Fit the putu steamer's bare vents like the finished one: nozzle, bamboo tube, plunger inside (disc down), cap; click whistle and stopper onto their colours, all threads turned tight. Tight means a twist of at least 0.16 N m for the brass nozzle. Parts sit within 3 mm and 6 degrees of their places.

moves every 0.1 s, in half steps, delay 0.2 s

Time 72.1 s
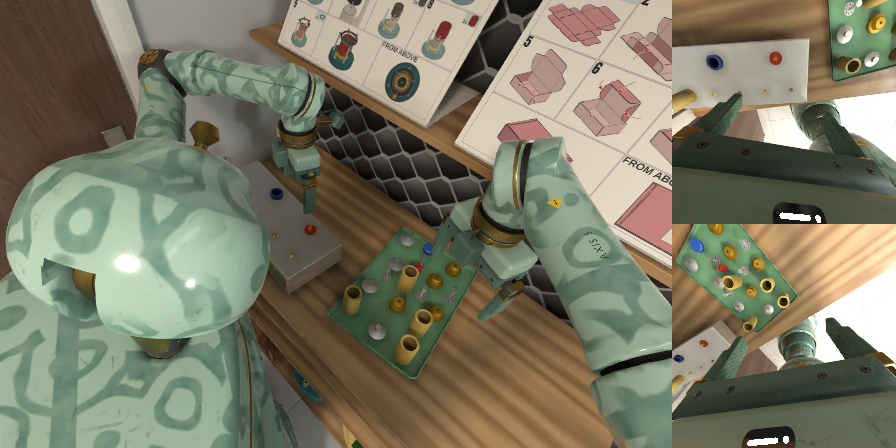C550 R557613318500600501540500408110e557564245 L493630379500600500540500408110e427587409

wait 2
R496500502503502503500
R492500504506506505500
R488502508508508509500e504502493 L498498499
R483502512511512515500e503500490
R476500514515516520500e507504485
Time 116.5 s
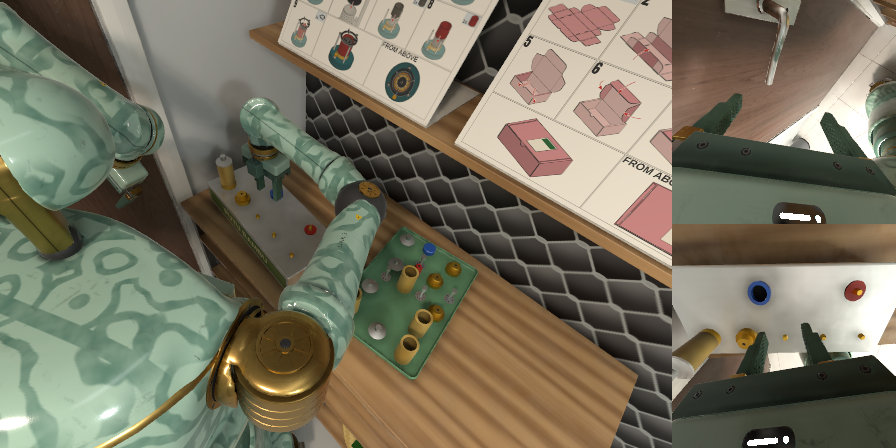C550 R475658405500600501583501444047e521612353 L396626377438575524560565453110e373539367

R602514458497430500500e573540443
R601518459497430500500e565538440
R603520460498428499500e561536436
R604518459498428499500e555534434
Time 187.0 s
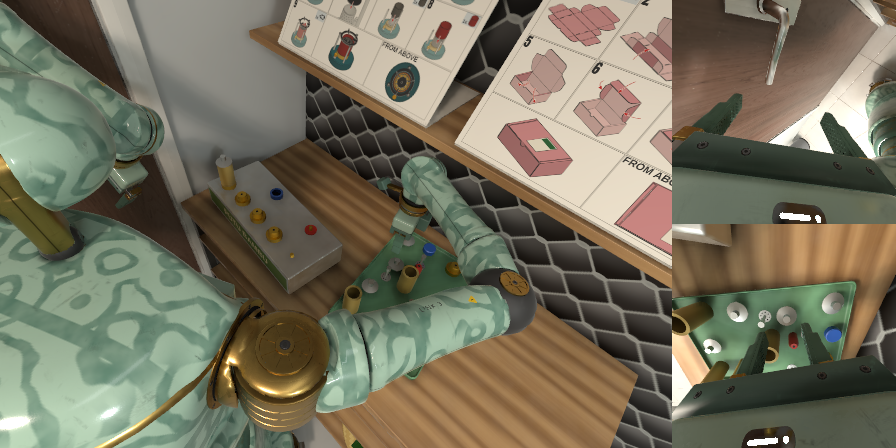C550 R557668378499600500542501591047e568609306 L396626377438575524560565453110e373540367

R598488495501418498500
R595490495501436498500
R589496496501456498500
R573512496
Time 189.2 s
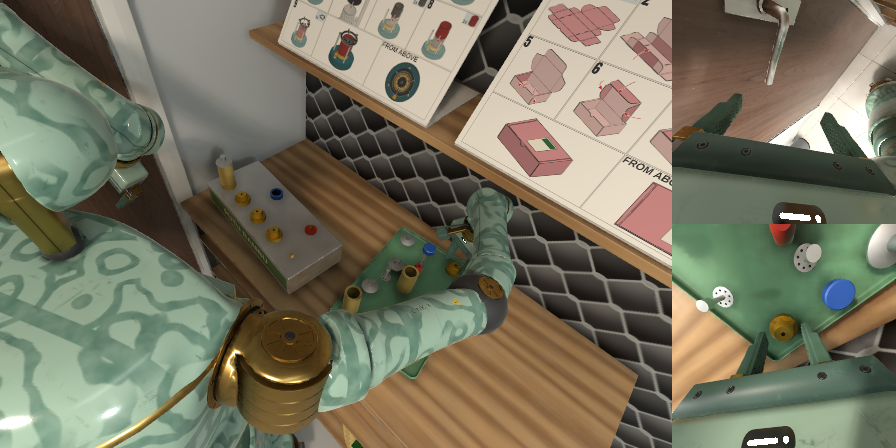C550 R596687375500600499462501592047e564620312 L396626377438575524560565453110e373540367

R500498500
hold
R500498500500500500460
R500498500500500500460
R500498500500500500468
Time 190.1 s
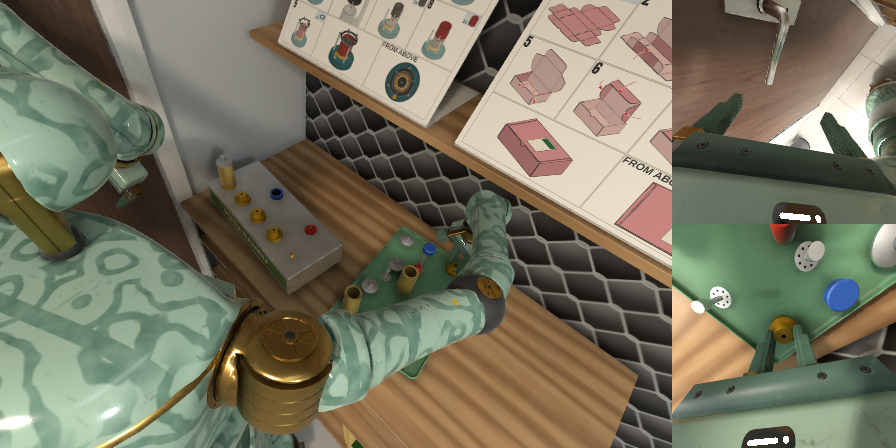C550 R596688376500600499462501592026e564620312 L396626377438575524560565453110e373540367

R477446499
R456440500500496500500
R438446500500480500500
R423458499499458502500
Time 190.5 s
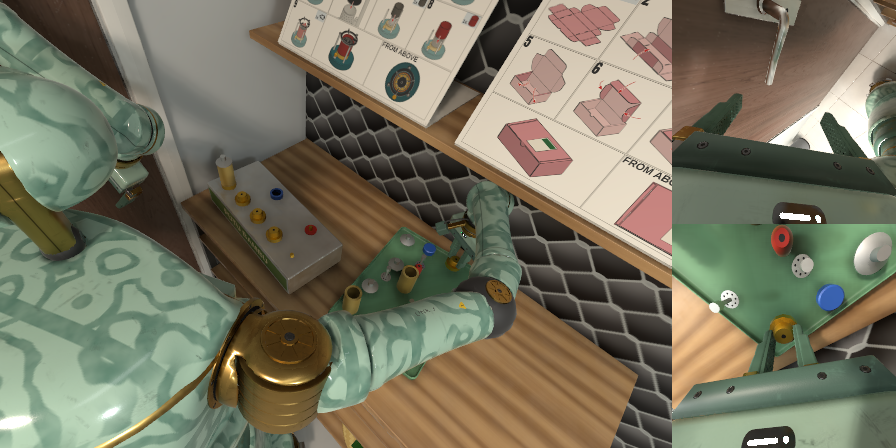C550 R591678376501600500461500592026e567616307 L396626377438575524560565453110e373540367

R412468500500434503500
R410474499500418503500
R410482499497412503500
R409486497497410503500e499498502
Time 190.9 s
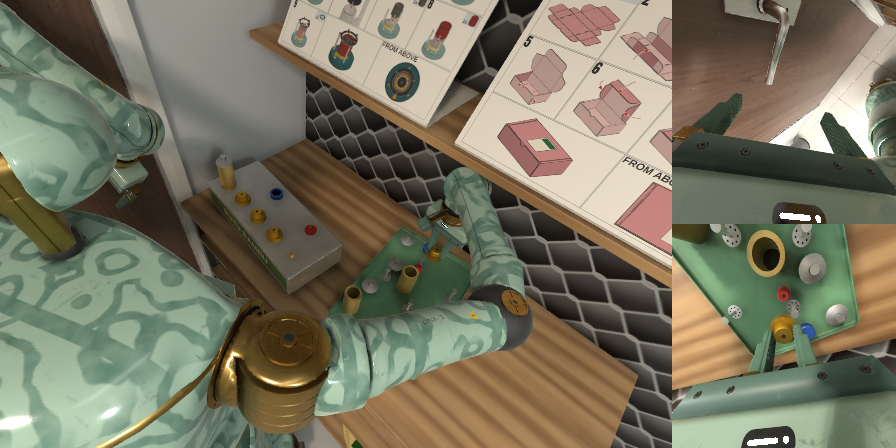C550 R576671376501600500431500572026e568614304 L396626377438575524560565453110e373540367

R407488496499408502500
R409490495500408503500
R408492492500410503500
R408492492499410502500
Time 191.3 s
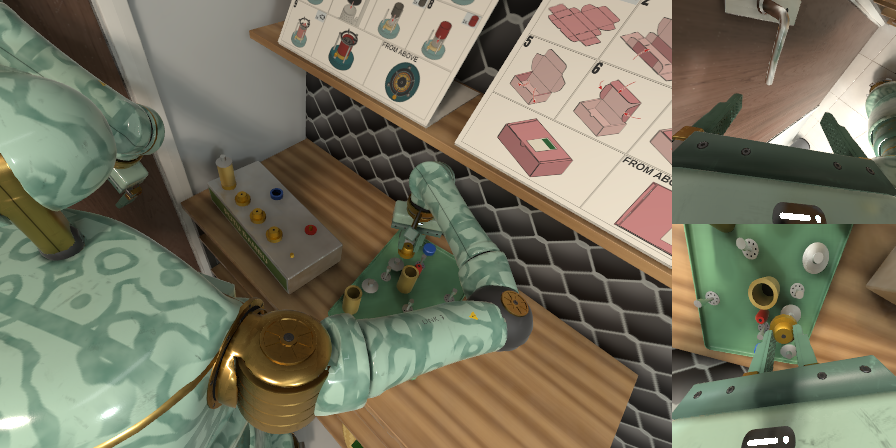C550 R557668375501600500401501513026e568614303 L396626377438575524560565453110e373539367

R408488492499410502500
R408484492499410502500
R414478491500412503500
R415472492500412503500
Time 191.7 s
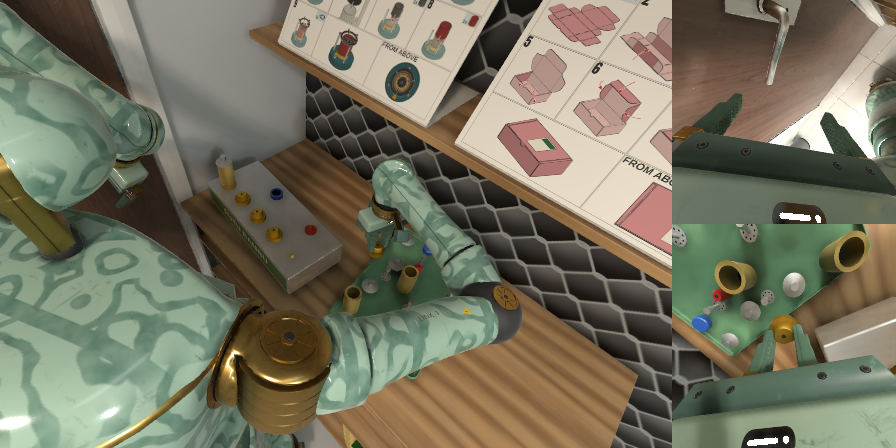C550 R537666374501600500415501448026e567616307 L396626377438575524560565453110e373540367

R414468494499418502500
R417466497499430502500
R417466497499444502500
R414470497500458500500
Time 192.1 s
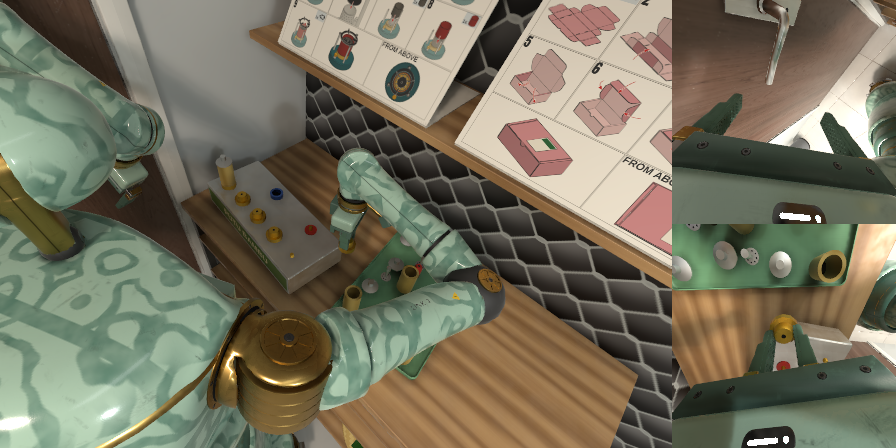C550 R519660372500600500462501408026e563617314 L396626377438575524560565453110e373540367

R413484496500466500500
R417500497500470500500
R436520496500480503500
R459534497500490503500
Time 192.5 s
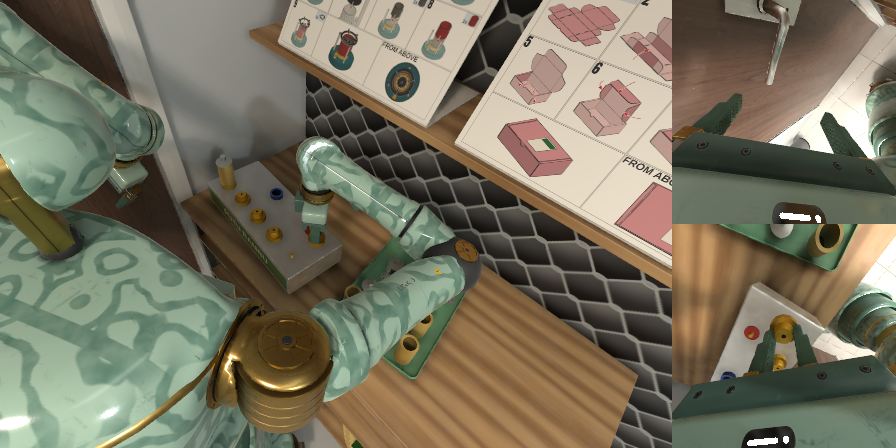C550 R500656371501600500493500400026e557615326 L396626377438575524560565453110e373539367

R481532498500498500500
R494522498500502500500
R498510499
hold
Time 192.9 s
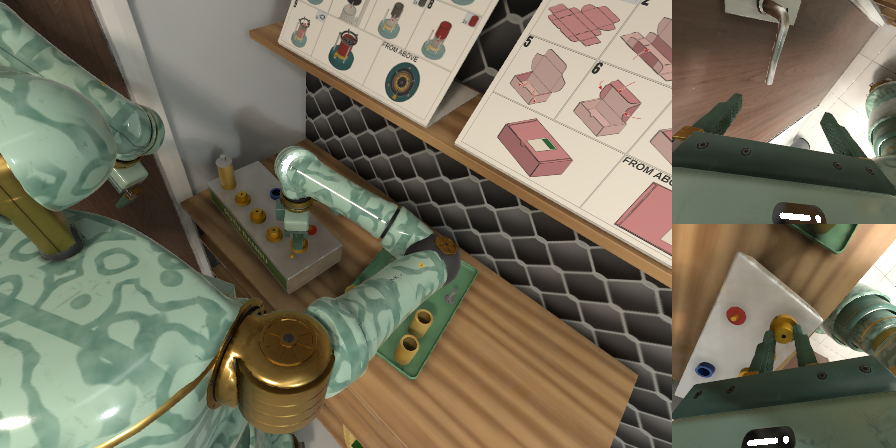C550 R492662371500600500500500400026e551620331 L396626377438575524560565453110e373540367

hold
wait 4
R487504494
R475510490
R478514492
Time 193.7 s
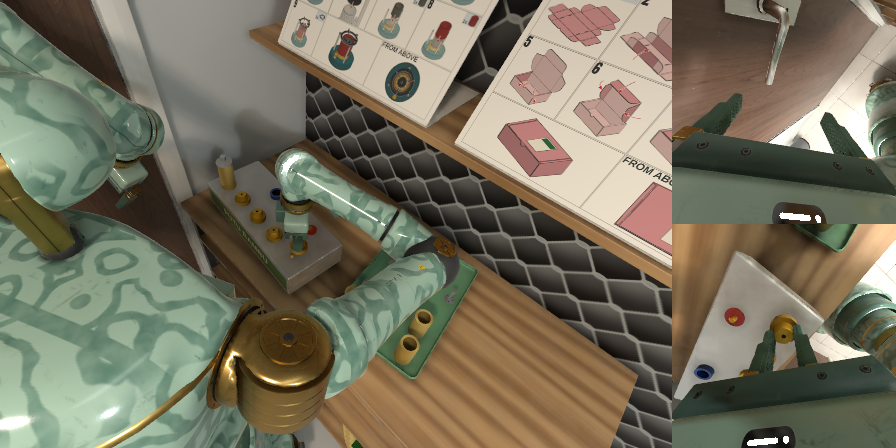C550 R491663371500600500499500400026e551621331 L396626377438575524560565453110e373540367

R490514497
R497516497
R500518497
R498516499
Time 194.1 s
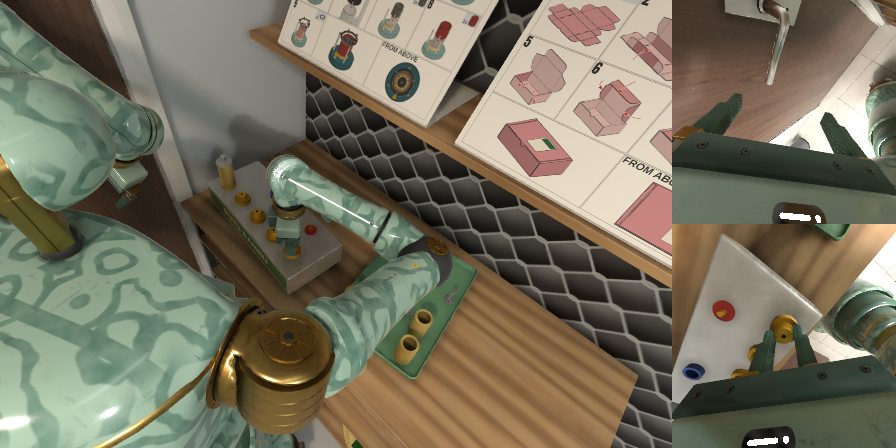C550 R488666370500600500499500400026e549623332 L396626377438575524560565453110e373540367

R498514499500508500500
R501508498500546500500
R501504498500586500500
R501504498498606499500
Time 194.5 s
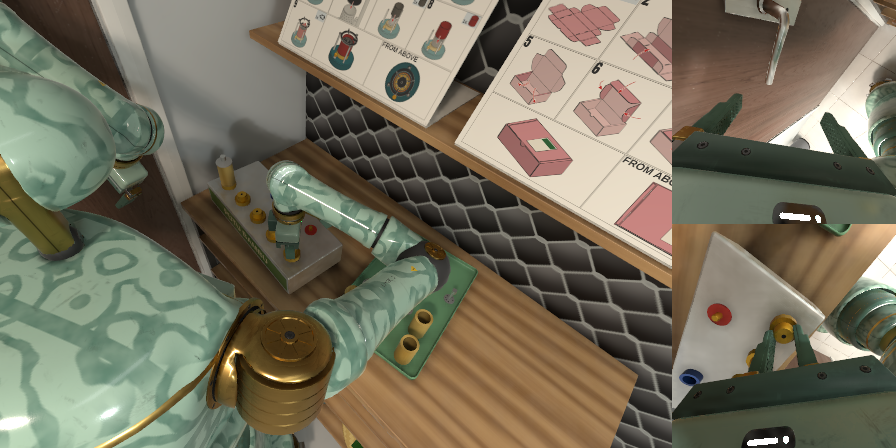C550 R488669370500600500492500400026e549625332 L396626377438575524560565453110e373539367

R501504498500612497500
R501504498500612497500
R501504496498610499500
R501504496498612499500
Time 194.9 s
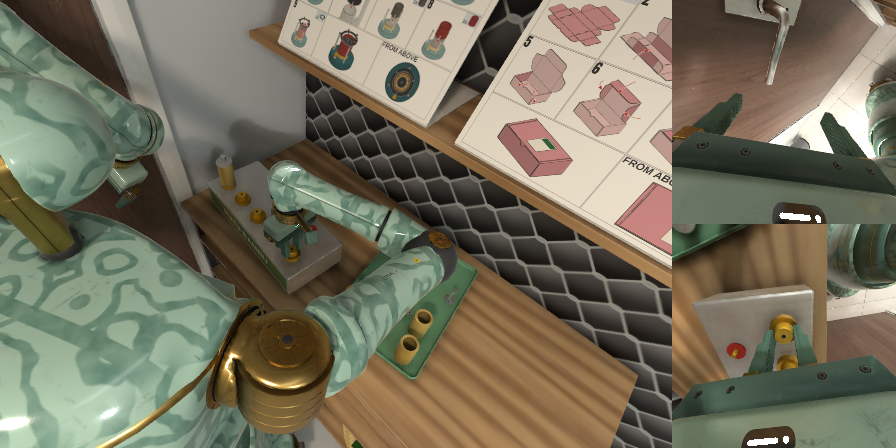C550 R488669370500600501425500434026e550620333 L396626377438575524560565453110e373540367

R501504496498612499500
R501504496498612499500
R501504496498610499500
R498504496498610499500e498480506
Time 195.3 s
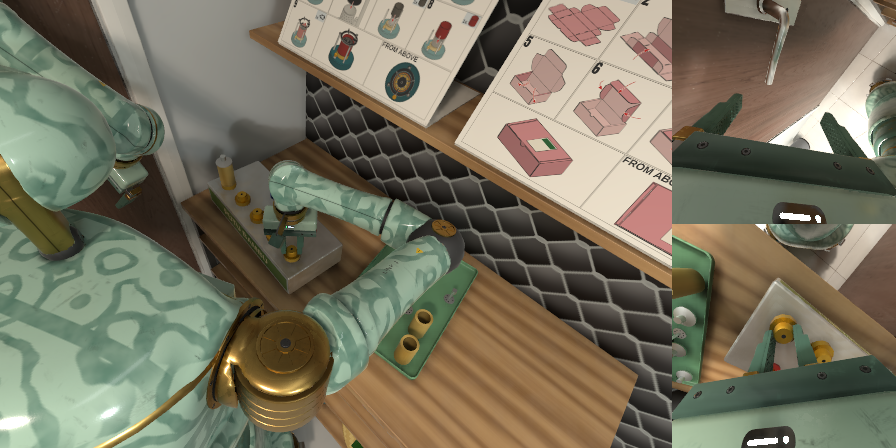C550 R489669370500600501402500520026e551612334 L396626377438575524560565453110e373540367

R498504496498612499500
R498504496498610499500
R498504496497612497500
R498504496497612497500
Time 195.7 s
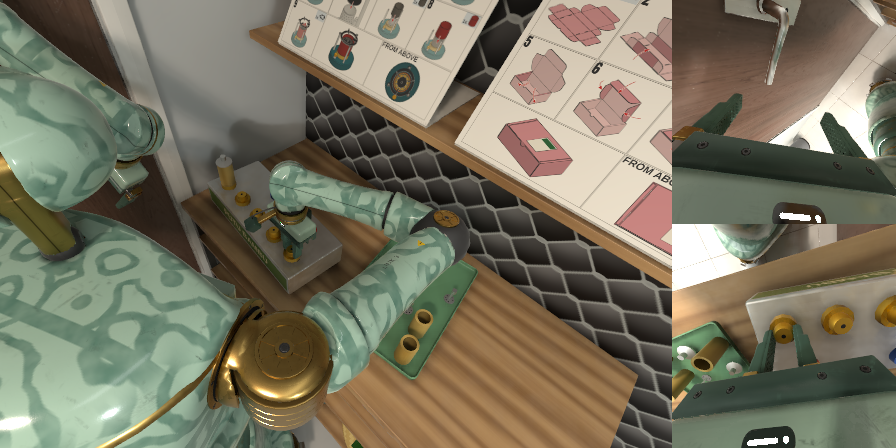C550 R489669370499600501439499579026e551608334 L396626377438575524560565453110e373540367

R498504496498610499500
R497504497498612499500
R497504497497610500500
R498504499499610502500
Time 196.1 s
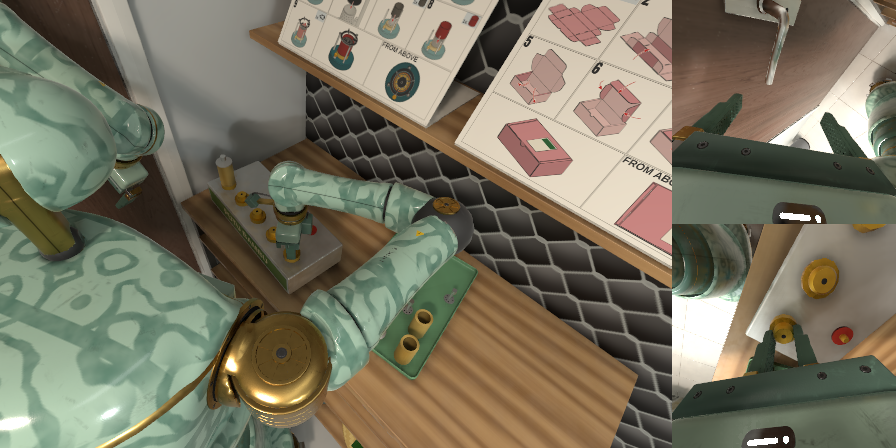C550 R489669370500600500527499596026e550600335 L396626377438575524560565453110e373540367

R498504499500612500500
R498504499498612499500
R498504499498612499500
R500504500500612500500
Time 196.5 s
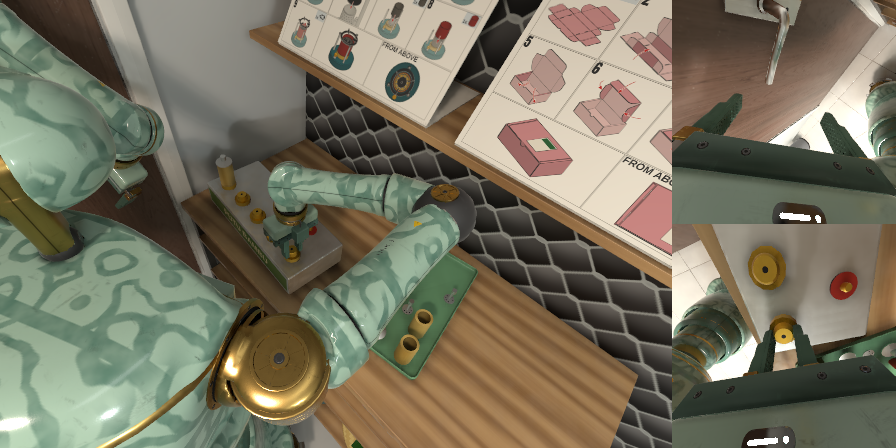C550 R489669370500600500583500556026e550596336 L396626377438575524560565453110e373540367

R500502500500612500500e493480502
R500502500501612498500
R502502501501610498500
R502502501498610499500
